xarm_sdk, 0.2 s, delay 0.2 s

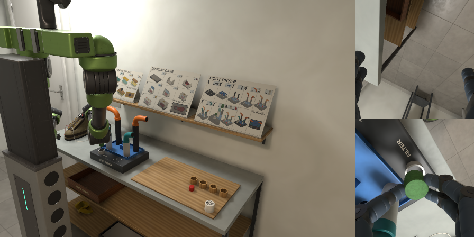R 435 213 953, -3 9 -100, -84 53 7, 22, tips 0 -19 143, 12 20 146, -12 19 146. L 230 479 926, 21 38 -90, -94 -18 -29, 126, tips 0 75 145, 12 -74 147, -12 -74 147. Base. Camera -609 -1021 1700, 80 50 -35, 54 -84 4
right.set_servo_cartesian([434.7, 213.1, 953.1, 176.0, 3.3, -122.4])
right.set_gripper_position(149)
right.move_thumb(0.0, -19.5, 143.3)
right.move_index(11.5, 20.0, 145.9)
right.move_middle(-11.5, 19.4, 145.9)
left.set_servo_cartesian([230.4, 478.8, 926.3, -161.9, 18.6, -73.0])
left.set_gripper_position(850)
left.move_thumb(0.0, 75.2, 145.4)
left.move_index(11.5, -74.1, 146.5)
left.move_middle(-11.5, -74.1, 146.5)
base.move(0.0, 0.0, 0.0)

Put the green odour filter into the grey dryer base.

right.set_servo_cartesian([437.3, 223.3, 948.3, 175.8, 0.0, -121.9])
right.set_gripper_position(49)
right.move_thumb(0.0, 15.0, 123.6)
right.move_index(11.5, -11.0, 130.9)
right.move_middle(-11.5, -12.6, 129.9)
left.set_servo_cartesian([230.1, 478.2, 926.6, -161.9, 18.7, -73.0])
base.move(0.0, -0.2, 0.0)
